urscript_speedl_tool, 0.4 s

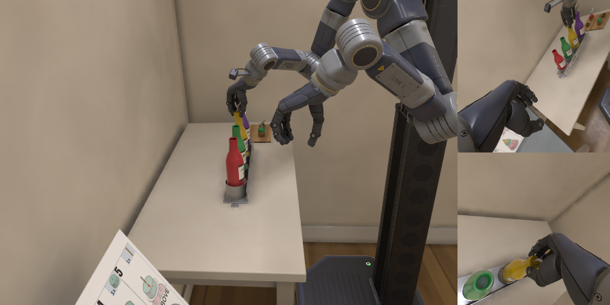R 2 459 1249, -2 100 0, -64 -1 77, 20, tips 14 31 123, 22 64 125, 3 67 125, -13 59 122, -27 61 110. L 132 340 745, 0 100 0, 82 0 -57, 37, tips 15 -20 124, 21 -73 126, 4 -73 126, -12 -73 122, -27 -75 109. Base. Camera 675, -3 44 90, 100 7 0

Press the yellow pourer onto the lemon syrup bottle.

speedl(in_tool([0.005, 0.004, -0.053, 0.00, 0.00, 0.00]), a=5) # right
rq_move(241) # right
set_thumb([0.000, 0.000, 0.000]) # right
set_index([0.000, 0.000, 0.000]) # right
set_middle([0.000, 0.000, 0.000]) # right
set_ring([0.000, 0.000, 0.000]) # right
set_little([0.000, 0.000, 0.000]) # right
speedl(in_tool([-0.002, -0.005, 0.001, 0.00, 0.00, 0.00]), a=5) # left
rq_move(156) # left
set_thumb([0.000, 0.000, 0.000]) # left
set_index([0.000, 0.000, 0.000]) # left
set_middle([0.000, 0.000, 0.000]) # left
set_ring([0.000, 0.000, 0.000]) # left
set_little([0.000, 0.000, 0.000]) # left
set_base([0.000, 0.000, 0.000])
